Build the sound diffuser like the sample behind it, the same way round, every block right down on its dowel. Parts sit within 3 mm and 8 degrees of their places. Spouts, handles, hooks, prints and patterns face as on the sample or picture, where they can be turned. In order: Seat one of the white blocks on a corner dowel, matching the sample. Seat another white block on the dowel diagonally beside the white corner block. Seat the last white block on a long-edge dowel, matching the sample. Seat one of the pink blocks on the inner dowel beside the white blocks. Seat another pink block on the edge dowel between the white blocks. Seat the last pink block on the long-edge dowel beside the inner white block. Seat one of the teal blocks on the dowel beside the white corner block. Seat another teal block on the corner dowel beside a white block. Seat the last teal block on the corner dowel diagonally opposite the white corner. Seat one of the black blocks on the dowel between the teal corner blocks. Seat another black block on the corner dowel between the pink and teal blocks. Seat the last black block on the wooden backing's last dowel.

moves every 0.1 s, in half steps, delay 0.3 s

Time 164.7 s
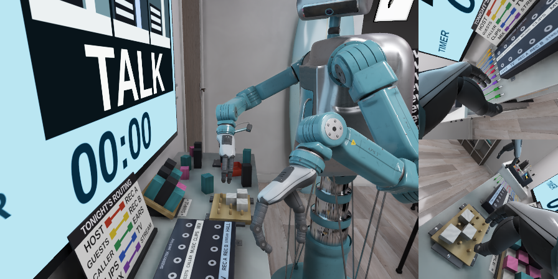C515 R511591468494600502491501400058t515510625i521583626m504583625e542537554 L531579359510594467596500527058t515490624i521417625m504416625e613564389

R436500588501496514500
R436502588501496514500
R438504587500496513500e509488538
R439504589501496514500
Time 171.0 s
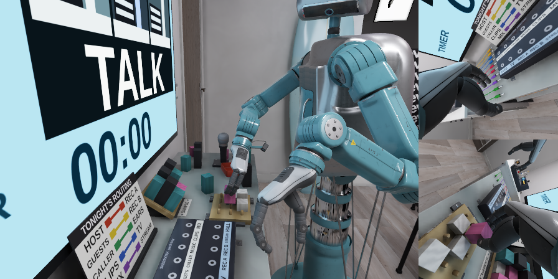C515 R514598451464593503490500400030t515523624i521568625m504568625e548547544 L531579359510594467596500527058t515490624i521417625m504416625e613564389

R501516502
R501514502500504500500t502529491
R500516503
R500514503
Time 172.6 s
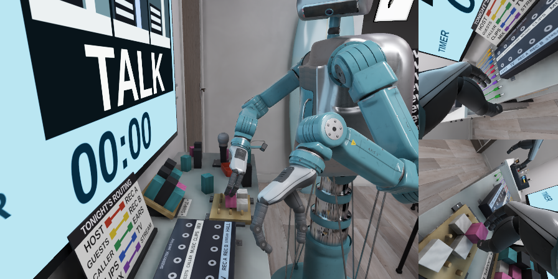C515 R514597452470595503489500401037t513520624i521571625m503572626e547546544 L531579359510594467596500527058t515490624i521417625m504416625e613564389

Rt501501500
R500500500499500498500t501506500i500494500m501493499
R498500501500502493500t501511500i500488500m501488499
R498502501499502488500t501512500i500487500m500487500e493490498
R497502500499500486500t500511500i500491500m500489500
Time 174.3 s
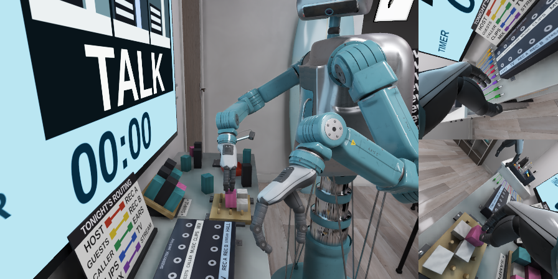C515 R514596452501600502488502401006t515535624i521556625m504557625e543539540 L531579359510594467596500527058t515490624i521417625m504416625e613564389

R504542509
R504554512
R504554512504500499500
Rt500502500m500502501
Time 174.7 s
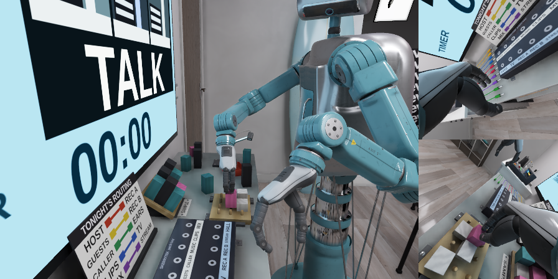C515 R514598452503600501488502401005t515536624i521557625m504556625e544540539 L531579359510594467596500527058t515490624i521417625m504416625e613564389

R504542512t500501500
Rm500502501
hold
R504536512t500497500i500504500m500506501
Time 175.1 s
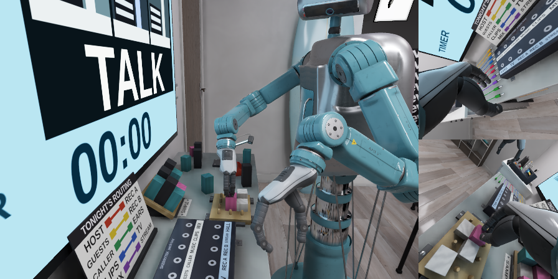C515 R514600452503600501488501401005t515537624i521557625m504556625e545541539 L531579359510594467596500527058t515490624i521417625m504416625e613564390

R502508506503500500500t500491500i500511500m500513501
R500478503500500500500t500482500i500518500m500520500
R498458507497502502500t500475500i500525500m501524500e487480522
R493454520498504504500t500480500i500519500m500519500
R486468551501510504500t500489500i500509500m500509500
R479478578501514504500m500502500
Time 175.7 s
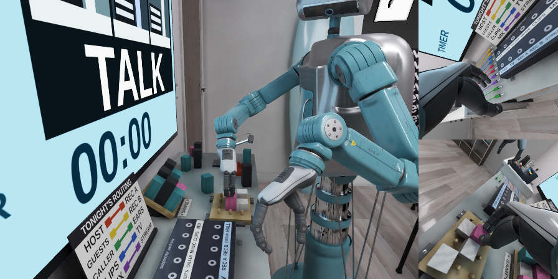C515 R514599453503600502488502401024t515529624i521567625m504568625e544541540 L531579359510594467596500527058t515490624i521417625m504416625e613564389

R475484596501516504500m500499500
R474488605502516506500
R473492608502518506500t500501500
R472494609502520506500
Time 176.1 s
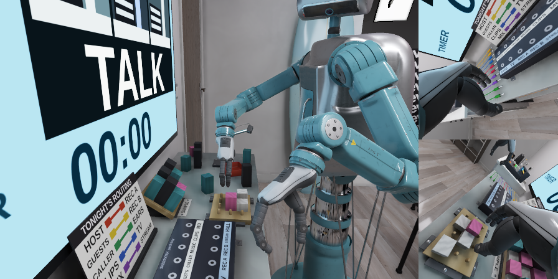C515 R511591462500600501481501402059t515510624i521584625m504585625e542538551 L531579359510594467596500527058t515490624i521417625m504416625e613564389

R472496609502520506500
R472496609503520508500e530486580
R473498608503520508500e531482574
R472498606503522508500
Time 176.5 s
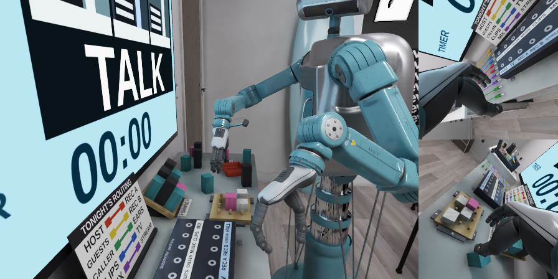C515 R506589484495600502468501405059t515510624i521584625m504584625e547537570 L531579359510594467596500527058t515490624i521417625m504416625e613564389

R472498606505522506500
R471498607505522506500
R471496607505522506500
R473498608505522506500
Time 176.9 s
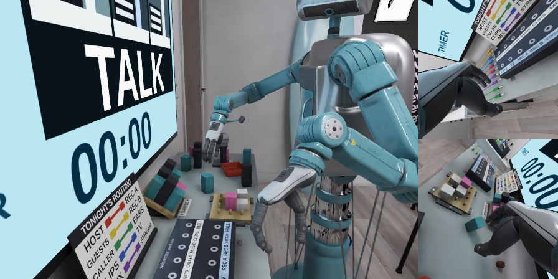C515 R501588504491599505456500410059t515510624i521584625m504584625e554534586 L531579359510594467596500527058t515490624i521417625m504416625e613564389

R473498608505522506500
R472498609505522506500
R471498607506522508500
R471498607508520507500e527478530
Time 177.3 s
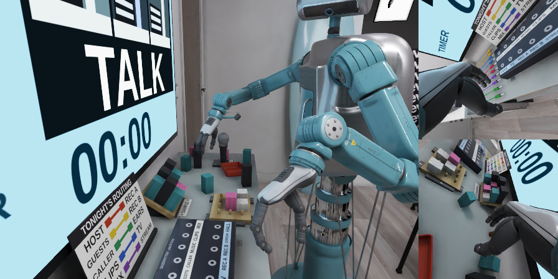C515 R494588530487599510441500419059t515510624i521584625m504584625e562531597 L531579359510594467596500527058t515490624i521417625m504416625e613564389

R471498607506520505500
R471496607506522505500
R472498606506522505500
R472502606506520505500
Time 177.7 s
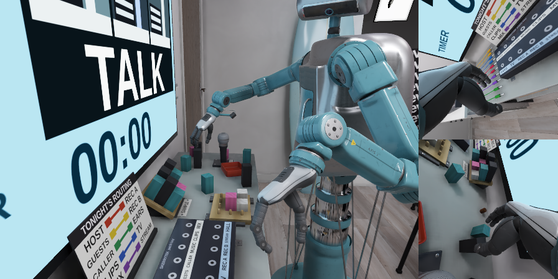C515 R488587553484597516429500430059t515510624i521584625m504584625e569528605 L531579359510594467596500527058t515490624i521417625m504416625e613564389

R471508607506518505500
R471516604506518505500
R475528599506518505500
R478540587505518504500
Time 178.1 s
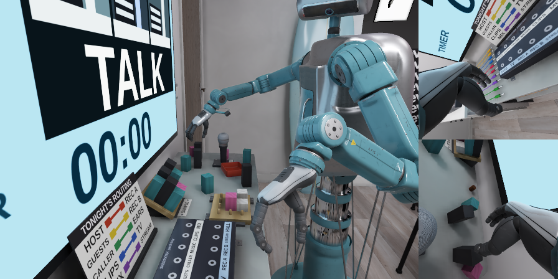C515 R482587576484596523419500441059t515510624i521584625m504584625e573525608 L531579359510594467596500527058t515490624i521417625m504416625e613564389

R485548556505514504500
R492548529504510502500
R498534511
hold
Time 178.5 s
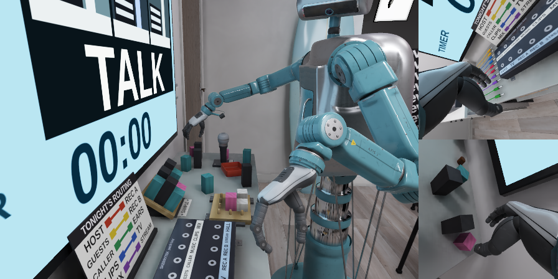C515 R477592596484595528412500452059t515510624i521584625m504584625e573527607 L531579359510594467596500527058t515490624i521417625m504416625e613564389

hold
hold
R500522497t500506500i500494500m500495500e495502496
R502542496500498500500t500512500i500488500m500489500
